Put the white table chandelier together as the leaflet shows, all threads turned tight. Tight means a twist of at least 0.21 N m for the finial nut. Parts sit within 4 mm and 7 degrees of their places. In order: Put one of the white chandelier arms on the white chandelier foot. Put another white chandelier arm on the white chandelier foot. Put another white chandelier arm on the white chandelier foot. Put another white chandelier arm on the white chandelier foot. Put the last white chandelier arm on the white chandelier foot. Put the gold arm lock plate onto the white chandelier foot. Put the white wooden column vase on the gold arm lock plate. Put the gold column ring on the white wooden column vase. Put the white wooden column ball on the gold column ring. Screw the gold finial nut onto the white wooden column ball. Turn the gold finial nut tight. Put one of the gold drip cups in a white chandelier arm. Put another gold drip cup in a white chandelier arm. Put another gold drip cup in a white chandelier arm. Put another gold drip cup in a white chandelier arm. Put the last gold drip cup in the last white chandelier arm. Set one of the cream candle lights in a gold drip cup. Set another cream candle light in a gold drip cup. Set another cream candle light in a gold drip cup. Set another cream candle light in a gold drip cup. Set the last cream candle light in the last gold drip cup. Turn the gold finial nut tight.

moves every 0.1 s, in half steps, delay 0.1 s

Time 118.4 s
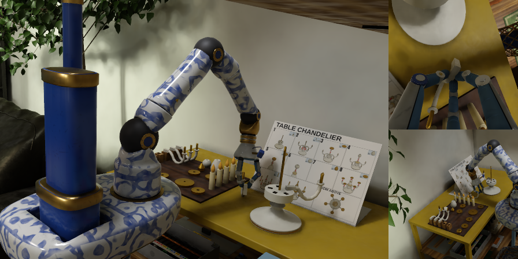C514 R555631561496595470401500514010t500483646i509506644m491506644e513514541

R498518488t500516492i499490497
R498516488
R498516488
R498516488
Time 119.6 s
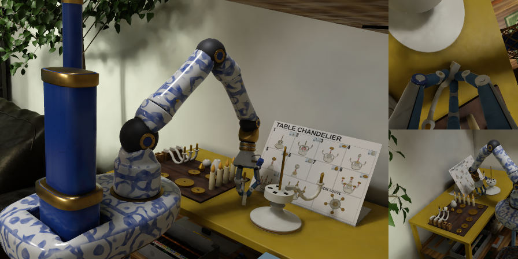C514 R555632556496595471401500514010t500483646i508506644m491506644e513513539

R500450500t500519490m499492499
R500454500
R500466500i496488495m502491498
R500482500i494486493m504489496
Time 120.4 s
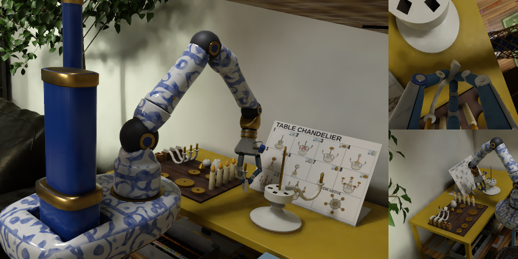C514 R555623556496595470401500514009t500483646i508506644m491506644e509509536

R500484500
R504470499i496487494
R515450493504500499500i497487494
R530434489507498499500t500518490i497488495m500491497
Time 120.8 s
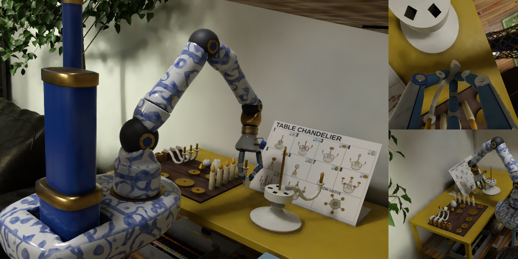C514 R556617556497596472401501514009t500483646i508506644m491506644e507507534

R550440482509498498500
R570456479512500498500e512502483
R582474474512500498500t500519490i496487495m502490497
R577486473509498498500t500520489i496486494m502489497
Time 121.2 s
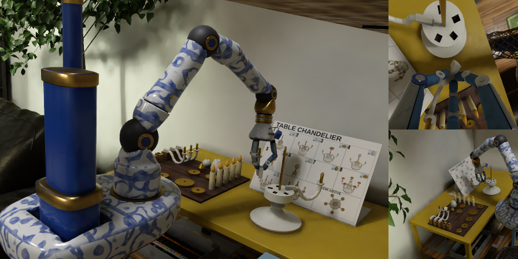C514 R570606552498598479401500513009t500483646i508506644m491506644e509506529

R560492479507498496500
R540496488506500498500
R519498495
hold
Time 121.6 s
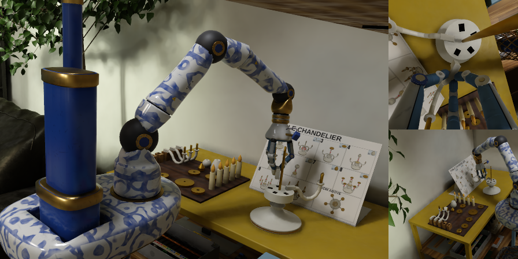C514 R580606549498599483401501513009t500483646i508506644m491506644e514509527

Rt500519490i497487495m501490497
hold
R500500497
R498502488
R498504478
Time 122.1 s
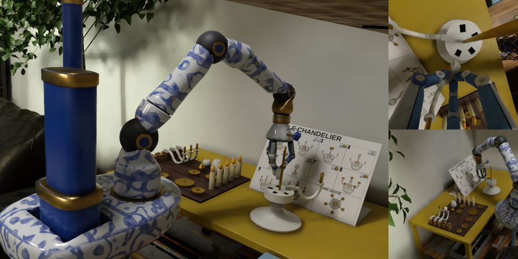C514 R580606548499599483401501513009t500483646i508506644m491506644e514509527

R497508471503498500500
R497514471
R498516481
R498516494t500518490i497488495m501491497
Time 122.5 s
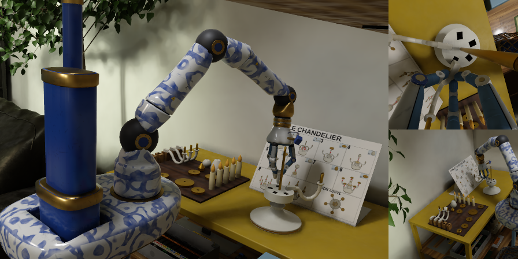C514 R579609542499599484401501512009t500483646i508506644m491506644e513508524

R499514498
R500512500
hold
hold
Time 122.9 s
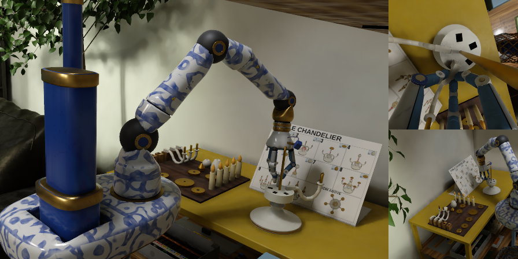C514 R579611542499599484401501512009t500483646i508506644m491506644e514509525

Rt500519490m501490497
hold
R500502500
R500508500
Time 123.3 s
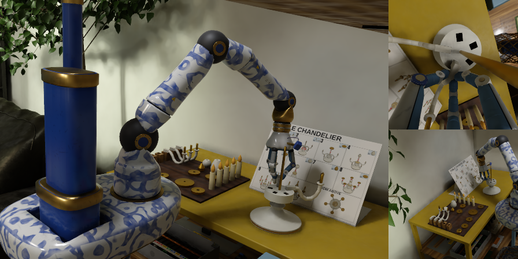C514 R579612542499599484401501512009t500483646i508506644m491506644e514509525

R500516500503500500500
R500520500
R500520500t500514493i496494497m501493498
R500512500t500505498i499497499m500497499
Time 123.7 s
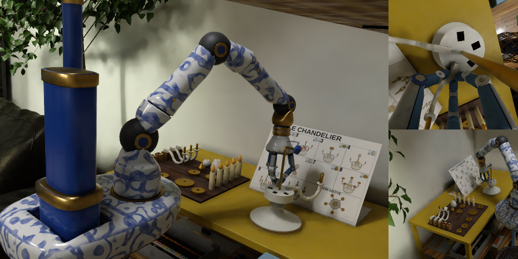C514 R579615542499599485401500512009t500483646i508506644m491506644e516510525

Rt500499500i501500500m499500500
Rt500499500i502500500m499500500
Rt500499500i502500500m498501500
Rt500498499i503501500m497501500
Rt500495500i508503501m492503501
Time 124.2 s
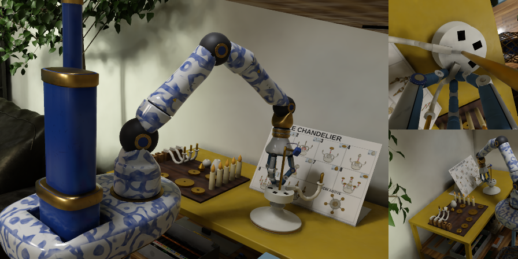C514 R579616542499599485401500512014t500480647i509507644m490507644e516510525

Rt500494500i512505502m490505502
Rt500497500
Rm495503501
R500496500i502501501
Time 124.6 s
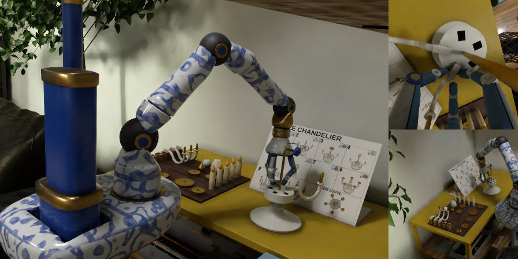C514 R579616542499599485401500512031t500475647i520512646m481511646e516510525

R500480503
R498458507500502500500
R495430512500510500500
R487414519500520500500t500497500i503501500m497502500
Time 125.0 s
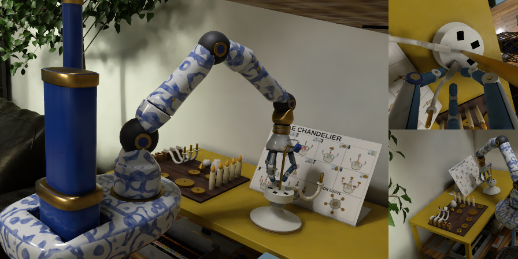C514 R579609543499599485401501513033t500475646i521513647m479512646e513507524

R472428536498528501500t500496500i504502500m496502500
R458452553498534501500
R445478568497536503500
R437496578497538503500
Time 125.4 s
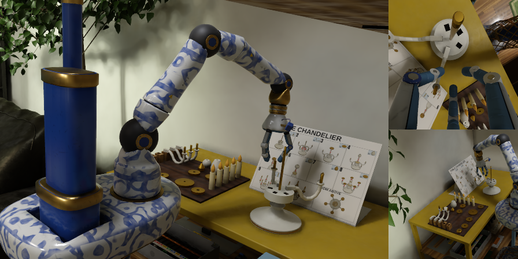C514 R570596554494599485407501538041t500471646i525514647m475514646e506504527

R435506582498538501500
R433506583498538501500
R432506581498538501500
R432506581500538503500
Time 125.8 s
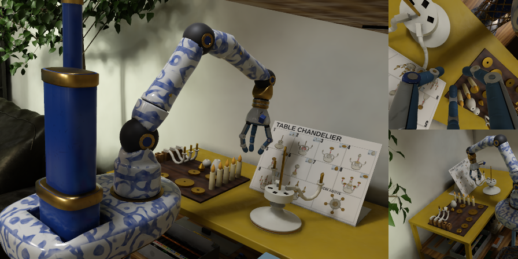C514 R557597570490598485420501560042t500471646i525515647m475514646e502504534

R434506580500540503500
R434504580500540503500
R435504582500538503500
R435506582500538503500
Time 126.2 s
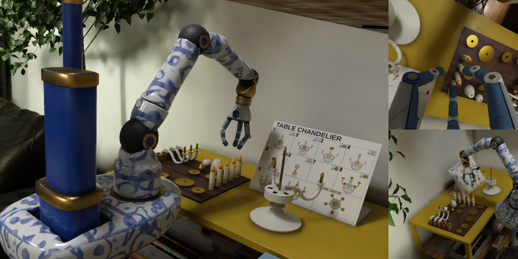C514 R542598588485598488441501581042t500471646i525515647m475514646e499506541

R434506580500538503500
R434504580501538502500
R434506580501540502500
R434506580501540502500
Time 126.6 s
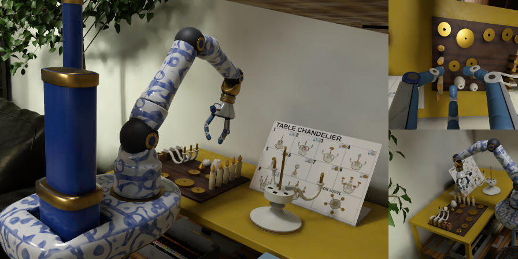C514 R525599608480598493470501595042t500471646i525515647m475514646e496508548

R434504580501538502500
R434504580501538502500
R434506580501538502500e473518540
R432506581503538503500e470520540
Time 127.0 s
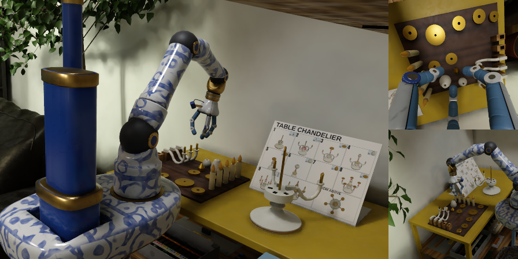C514 R510600625478598499498501600042t500471646i525515647m475514646e490512556

R432504581503540503500
R434504580503540503500
R435508579501538502500
R437512578501538502500
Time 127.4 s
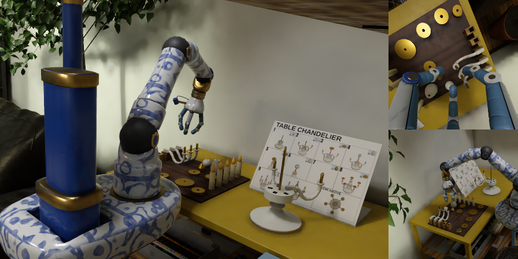C514 R495602643477597506527501596042t500471646i525515647m475514646e484517565

R443524570504538502500
R451542561504538502500
R463564546504538502500
R474580532503536500500
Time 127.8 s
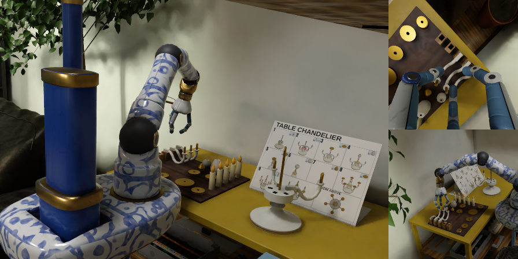C514 R485609655478597512550500586042t500471646i525515647m475514646e479524572

R487572516503528500500
R497554505503516500500
R502526499503508500500
R502508499
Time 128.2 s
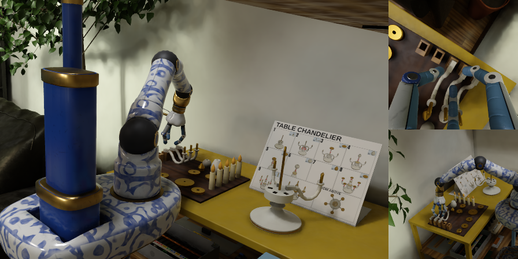C514 R482622659480597517565500576042t500471646i525515647m475514646e477528575

hold
hold
R502510499
R502520499
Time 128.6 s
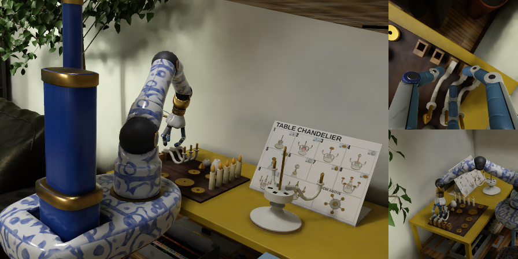C514 R482623659481596518565499576042t500471646i525515647m475514646e477528575

R500532500
R500540500
R500536500
R500526500
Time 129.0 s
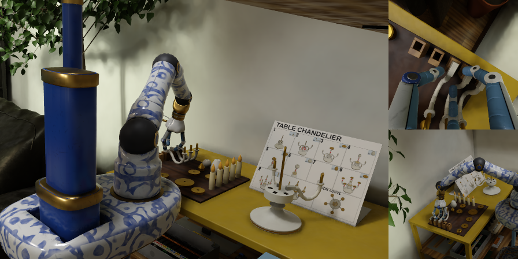C514 R482631659481597517565499576042t500471646i525515647m475514646e478531577

hold
hold
R500500497
Rt500505500i495497500m504498500
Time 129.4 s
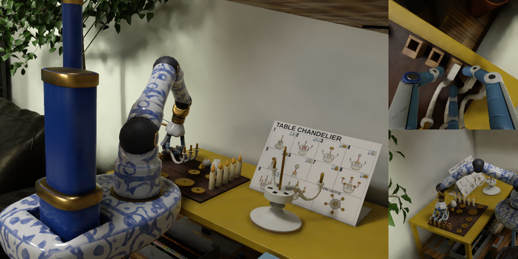C514 R482633659481597518565499576042t500471646i525515647m475514646e478532578

R500500500t500511500i490494500m509495500
Rt500512500i490494500m509495500
Rt500505500i496498500m507496500
Rt500503497i495497496m504498497
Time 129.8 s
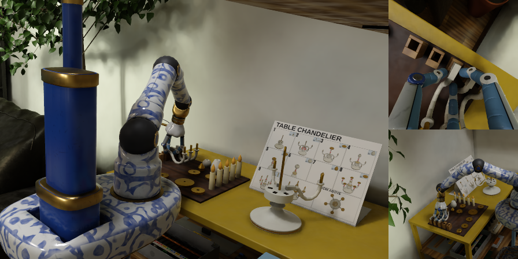C514 R482633658481596518565499576023t500480647i516510647m483510646e478532578

Rt500507497i492495496m507496497
Rt500508497i492495496m507496497
Rt500508498i493496498m506496498
Rt500509497i495495498
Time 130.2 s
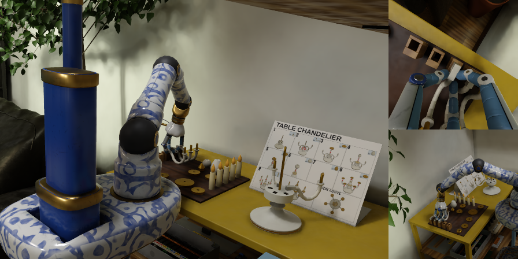C514 R482632658481596518565499576014t500483646i511508644m489508644e478532578

Rt500509496i495494497m504495497
Rt500510496i495493497m505494497
Rt500511495i494492496m506493496
Rt500512495i493492496m506492496
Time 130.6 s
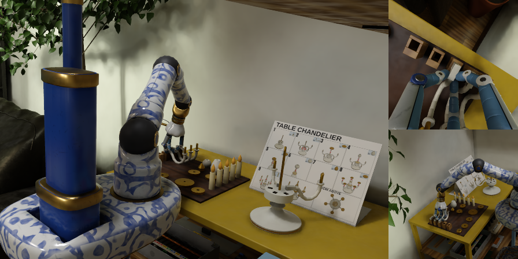C514 R482632658480596518565499576011t500483646i509507644m491507643e478532578

Rt500513494i493491495m506492496
Rt500514493i493491494m506492495
Rt500515493i492490494m506491495
Rt500516492i492489493m507490494
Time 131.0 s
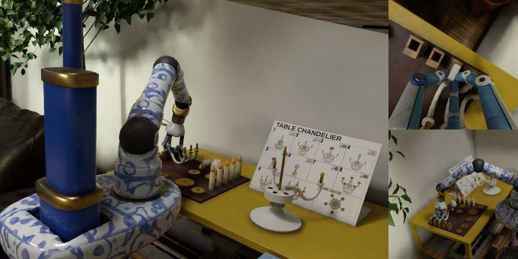C514 R482632658480596518565499576009t500483646i508506644m492506643e478532578

Rt500517492i491489493
R500494500t500518491i491488492m508489493
R500478500i490487491m508488493
R500460500i492487492m506489494
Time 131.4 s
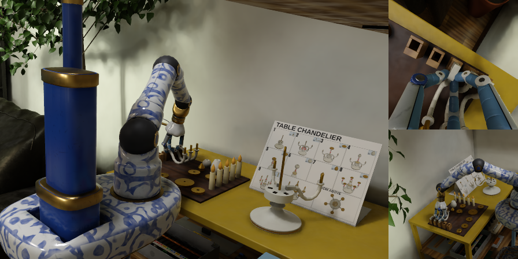C514 R482631658481597517565499576008t500483646i507506643m493506643e478531577

R500446500t500514493i496489495m502492497
R500444500t500515493m502491497
R500448500t500518490i494488493m504490495
R500462500t500521489i493486492m506489494
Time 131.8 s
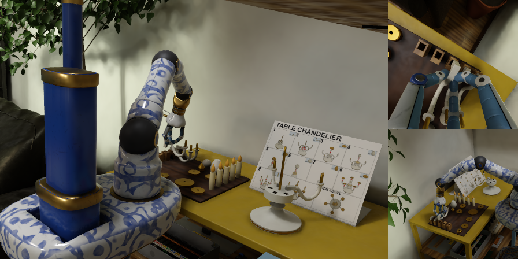C514 R482618659481596518565499576008t500483646i507506643m493506643e477526574

Rt500520489i492486492m506488494
R500496500t500519490i493486492
hold
Ri494486493m504489495
R502490499
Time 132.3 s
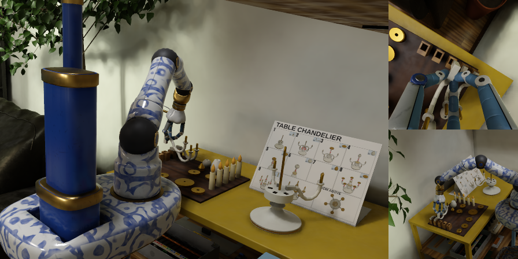C514 R482617659481596518565499576008t500483646i507506643m493505643e477525574

R503470497500504500500
R509450485497510500500i495486493m503489495
R518432465497518500500
R531440441499526498500
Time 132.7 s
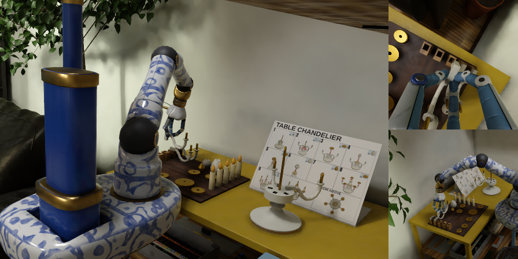C514 R483610656482597518569500572008t500483646i507506643m493505643e476519569

R545464419499528498500i496485494m502489496
R552486408497528500500
R555496403496530501500
R554500402494530499500
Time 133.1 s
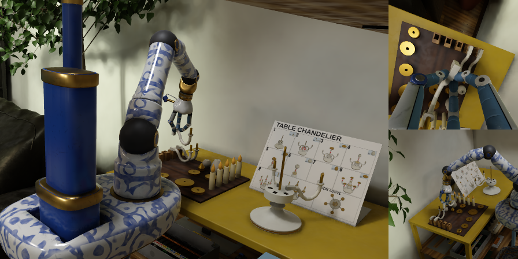C514 R495603636486597521584500554008t500483646i507506644m493505643e477507554

R555502403496528498500
R555504403497528500500t500520489i497486494m501489496
R555502403496530501500
R555502403494528499500
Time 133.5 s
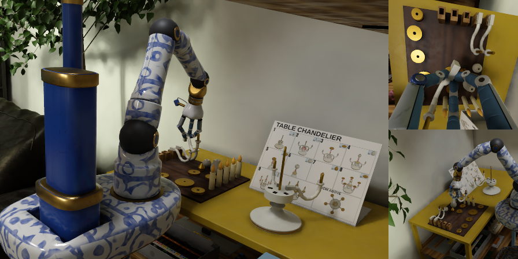C514 R507603616491597522594501534008t500483646i507506643m493505643e477499542

R555502403494528499500
R554502404496528501500
R554502404496528501500
R555502403496530501500
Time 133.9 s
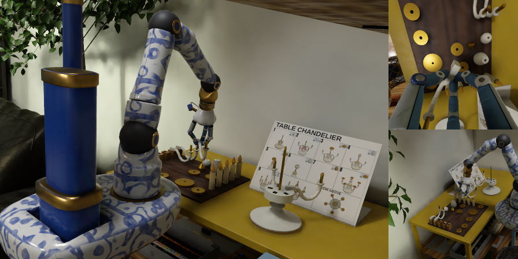C514 R518604597495598521599502516008t500483646i507506643m493505643e478495531

R555502403497530500500
R556502405497528500500
R555502406496528501500
R555502406496528501500
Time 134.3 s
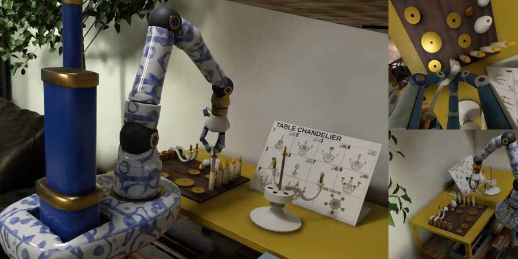C514 R531604576499598521600502494008t500483646i507506643m493505643e479494523

R556502405496528501500
R555502403496530501500t500521488m501488497
R556502405496530501500
R555502406497528500500e517502502
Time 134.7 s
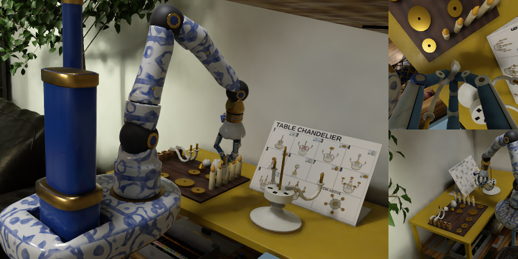C514 R544605553503598519595503469008t500483646i507506643m492505643e482493520

R555502406497528500500
R555502406496528501500
R556502405496530501500
R556502405497530503500i498487495m500489496
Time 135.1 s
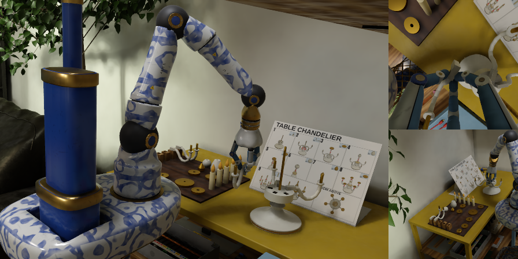C514 R555605535505598517588504452008t500483646i507506643m492505643e488495521

R555502406498528501500
R546502421497524500500
R534500441497518500500
R519500466498510501500i497486494m501488496
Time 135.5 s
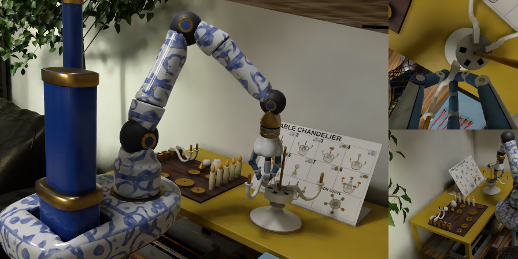C514 R566606516507599514577504436008t500483646i507506643m492505643e497498522

R510500487
R502498499499500498500
R498498501499500498500t500522487i497485494
hold
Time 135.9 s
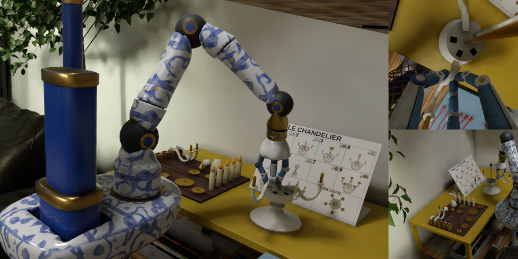C514 R568606513507599514575504434008t500483646i507506643m492505643e498498522

R504502505
R511504514497500500500
R519506520496500501500
R522510523494500502500
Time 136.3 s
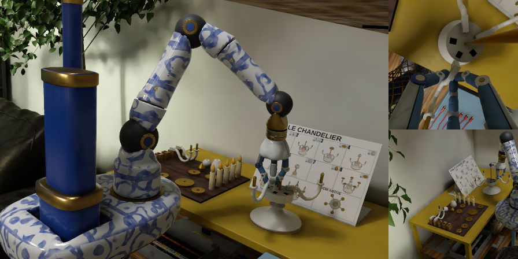C514 R570606515507599512575503434008t500483646i507506643m492505643e499500524

R516514520
R508516509
R501516502
R499514498
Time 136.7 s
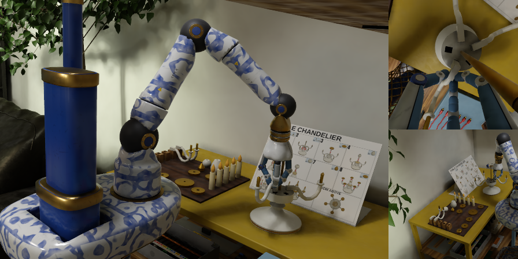C514 R572610518506599510575502433008t500483646i507506643m492505643e502502526

R500508500
hold
hold
hold
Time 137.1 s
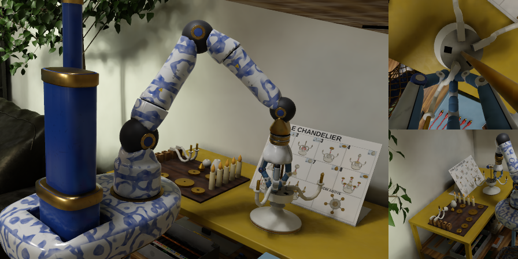C514 R572611518506599510575502434008t500483646i507506643m492505643e503502527

R500508500
R500516500
R500520500
R500520500t500517491i495492496m504494498
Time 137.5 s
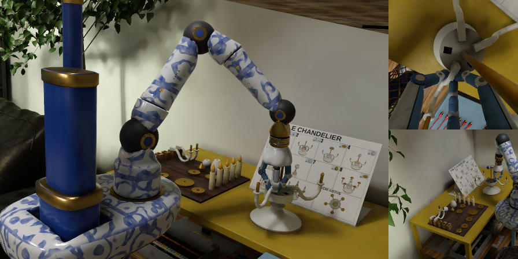C514 R573614518506599510575502434008t500483646i507506643m492505643e505503527

R500512500t500506497i499496499m501497499
R500502500500502500500t500499500i501500500m499500500
Rt500498500
Rt500499500i502500500m498500500
